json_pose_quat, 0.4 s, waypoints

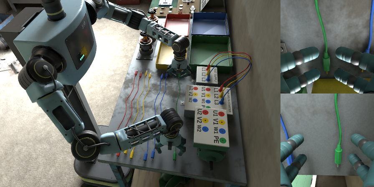R 501 -209 27, 0 0 -100, 100 4 0, 70, tips 19 -43 130, 19 43 130, -19 44 130, -19 -44 130. L 497 244 27, 0 0 -100, -100 2 0, 20, tips 19 18 109, 19 -18 109, -19 -18 109, -19 18 109. Base. Camera 539 -645 894, -20 63 -75, 97 20 -9
{"right": {"position": [0.501, -0.209, 0.027], "rotation": [0.001, -0.691, -0.722, 0.001], "gripper": 0.070, "thumb": [0.019, -0.043, 0.130], "index": [0.019, 0.043, 0.130], "middle": [-0.019, 0.044, 0.130], "ring": [-0.019, -0.044, 0.130]}, "left": {"position": [0.497, 0.244, 0.027], "rotation": [0.002, -0.700, 0.714, 0.000], "gripper": 0.020, "thumb": [0.019, 0.018, 0.109], "index": [0.019, -0.018, 0.109], "middle": [-0.019, -0.018, 0.109], "ring": [-0.019, 0.018, 0.109]}, "base": [0.000, 0.000, 0.000]}

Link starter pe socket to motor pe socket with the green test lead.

{"right": {"position": [0.501, -0.209, 0.012], "rotation": [0.003, -0.684, -0.729, -0.001], "gripper": 0.062, "thumb": [0.019, -0.042, 0.126], "index": [0.019, 0.040, 0.124], "middle": [-0.019, 0.040, 0.124], "ring": [-0.019, -0.041, 0.125]}, "left": {"rotation": [0.000, -0.699, 0.715, -0.004], "gripper": 0.021, "index": [0.019, -0.019, 0.109], "middle": [-0.019, -0.019, 0.109], "ring": [-0.019, 0.018, 0.110]}}
